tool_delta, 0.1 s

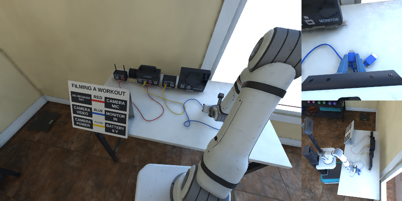R 378 649 516, 16 67 73, 98 0 -21, 19. Base. Camera 1520, 0 75 66, 100 0 0

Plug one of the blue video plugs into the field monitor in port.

R493495500500500500482 B500500500
